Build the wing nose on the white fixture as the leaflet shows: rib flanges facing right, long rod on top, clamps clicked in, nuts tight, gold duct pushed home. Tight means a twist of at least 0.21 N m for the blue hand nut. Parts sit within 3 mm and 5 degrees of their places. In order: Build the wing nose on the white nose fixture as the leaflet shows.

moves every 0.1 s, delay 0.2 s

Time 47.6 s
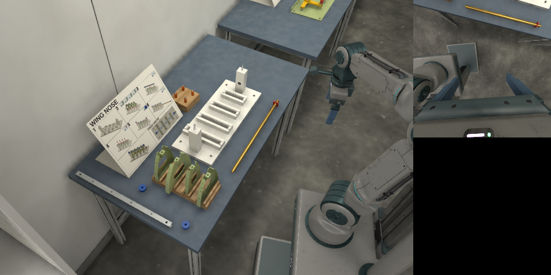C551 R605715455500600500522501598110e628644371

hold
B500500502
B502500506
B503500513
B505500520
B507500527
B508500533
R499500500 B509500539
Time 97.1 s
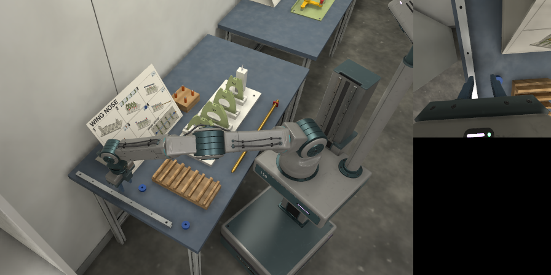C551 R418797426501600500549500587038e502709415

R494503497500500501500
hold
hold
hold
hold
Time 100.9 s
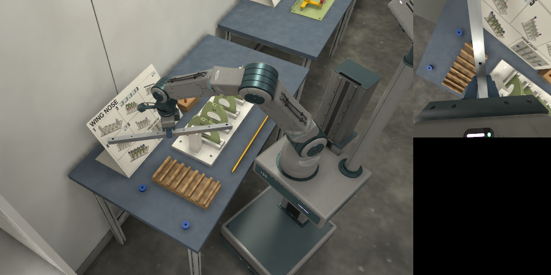C551 R467756465499600499479501598019e536658428

R543499548500481500500e517489523
R542499549500481499500
R540499550501481499500
R539499552501481500500
R539499553500481500500
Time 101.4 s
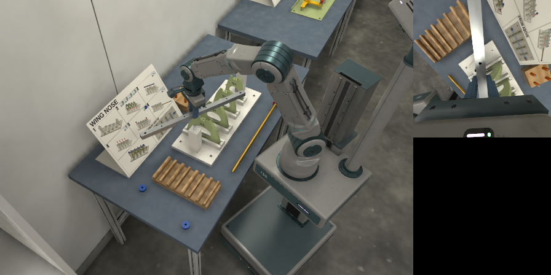C551 R489756490500600499446501584019e546651442

R538500554500481500500
R535501553500482500500
R531505548501484500500
R525510541501486500500
R516513527501491500500
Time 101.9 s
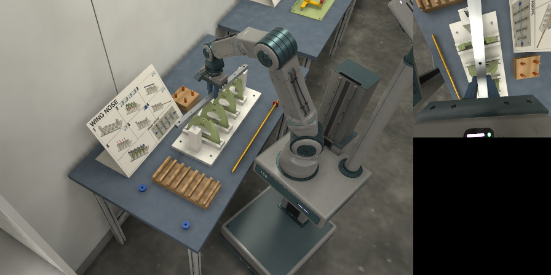C551 R509757518499600498420501560019e550650456

R508513514500496500500
R503507505500498500500
hold
hold
hold
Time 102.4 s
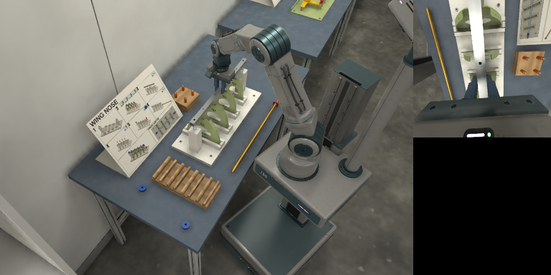C551 R515762528499600498413500550019e547653465

R500503499
R500506499
R500507500500500499500
R500506500
hold
R501501500
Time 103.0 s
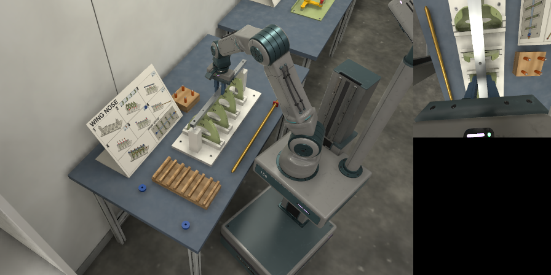C551 R515764528500600498413501550019e546654465

hold
hold
R500506500
R500513500e491505502
R500517500
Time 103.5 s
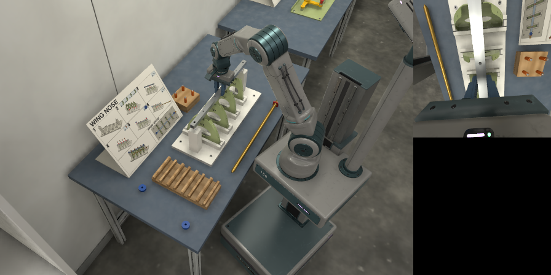C551 R515765528500600498413501550019e546654466

R499516500
R500509500
R500502500501500501500
hold
R500500499500500500500
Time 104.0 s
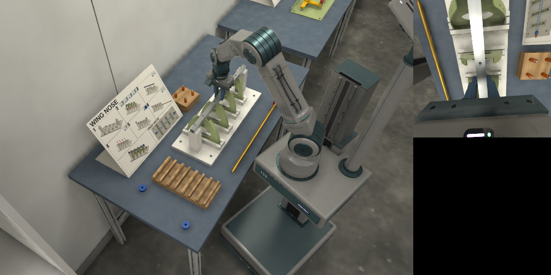C551 R515773528500600498413501550019e542657468

R500500500500500500519
R500500500500500500500
hold
hold
hold
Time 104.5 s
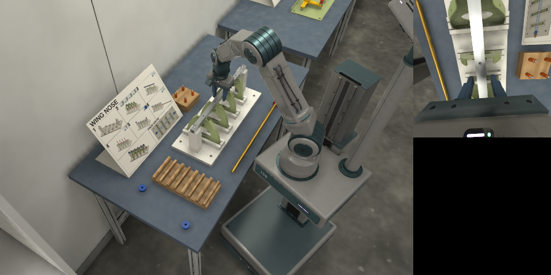C551 R515773528499600499413500550038e542657467

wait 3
R500499500
R500494500
R500488500
R497483501500501500500
R493481504500503500500
R481488510500508500500
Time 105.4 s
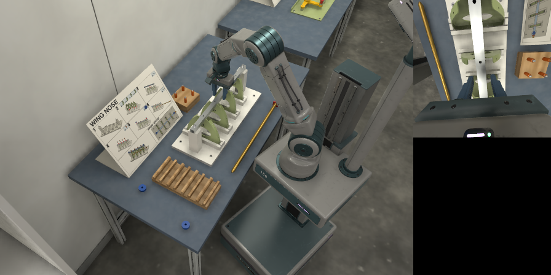C551 R515769528499600499414500550038e543656467

R467496517500514500494
R455506524500519499500
R448514528500521499500
R449526528501521500500
R452535525501520500500e460549519
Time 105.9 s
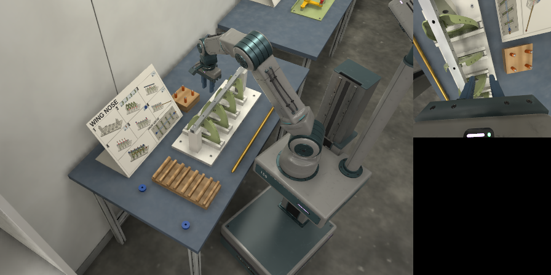C551 R499767537500600499427501569032e536661468

R457540523501518501500e464551519
R463540520501516501500
R476530514501511501500
R487517507500506501500
R495506503
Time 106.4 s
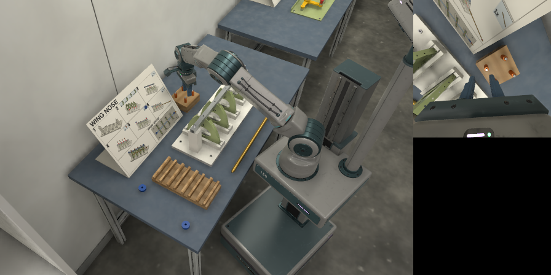C551 R476785549501600500453501589032e516687479

hold
hold
hold
R501507500501500500500
R501515501
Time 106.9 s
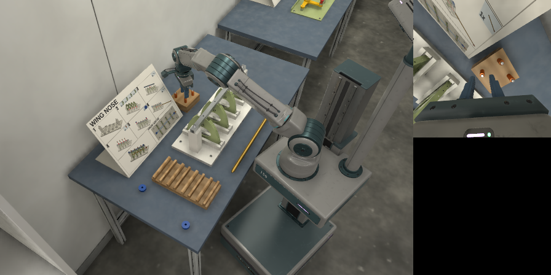C551 R474788550500600500456500590032e514692481

R501521500
R501522500
R500520500
R500516500
R500510500
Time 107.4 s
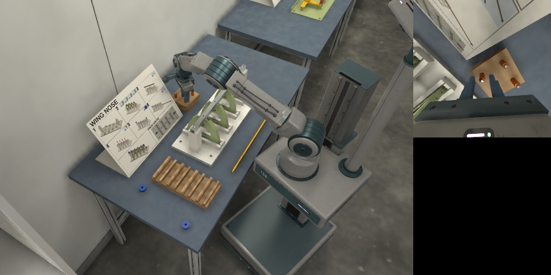C551 R474797550500600500456500590032e513695482

hold
hold
R500499500500500500468
hold
R500500500
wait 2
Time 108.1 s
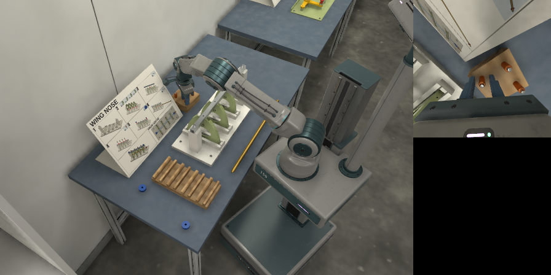C551 R474800550500600500456500590032e512698483

hold
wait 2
R500497500
R500492500
R500481499
R502470496500501500500
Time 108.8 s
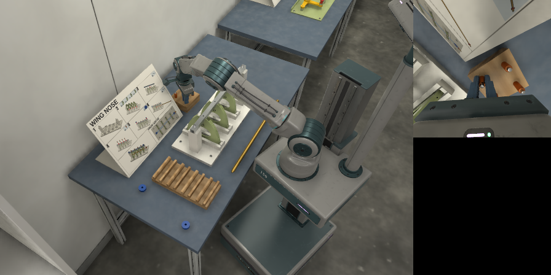C551 R474800550500600500456500590013e512698483

R506460488500503500500
R510455476500506500500e509465472
R515454462500509500500
R519457452500511499500
R522459448499513499500
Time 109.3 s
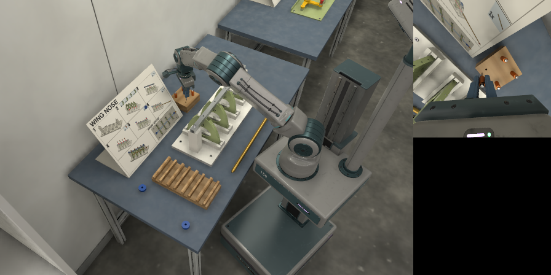C551 R477783545500600501461499592013e516685476

R524460446499514499500
R524463444500514500500
R524468443500514500500e537465455
R522478447499513499500e534473461
R519488454499512499500
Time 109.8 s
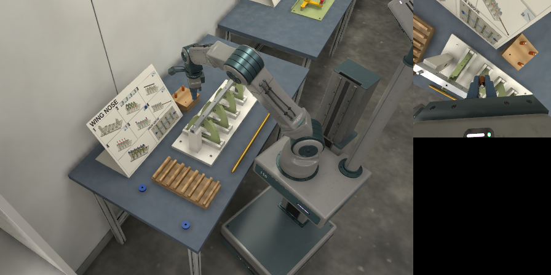C551 R488762518499600501483499598013e530662452

R514498469500508499500
R508504483500504499500
R502505493
hold
hold
